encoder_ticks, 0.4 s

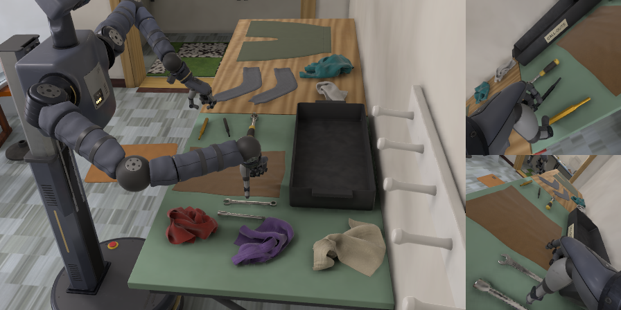R joints 66 27 -67 63 99 -72 -64, 607 -109 82, 0 0 -100, 0 100 0, 72, tips 15 -12 123, 15 105 124, 7 44 75, -10 40 66, -21 39 60. L joints 32 98 -67 138 26 -42 73, 362 354 83, 0 0 -100, -100 0 0, 17, tips 17 -25 106, 17 -70 107, 6 -43 75, -10 -40 66, -21 -39 60. Torso joints 702. Base. Camera 801 -1345 1019, -16 82 -55, 99 15 -6
2794,2358,1290,2764,3170,1230,1319,72,15,-12,123,15,105,124,7,44,75,-10,40,66,-21,39,60,2408,3167,1285,3619,2346,1565,2884,17,17,-25,106,17,-70,107,6,-43,75,-10,-40,66,-21,-39,60,702,0,0,2048

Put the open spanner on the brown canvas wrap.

2790,2358,1290,2764,3168,1234,1318,65,15,-6,123,15,95,125,7,44,75,-10,40,66,-22,39,60,2406,3163,1281,3616,2338,1565,2888,17,17,-24,107,17,-70,107,6,-43,75,-10,-40,67,-21,-39,60,702,0,0,2048
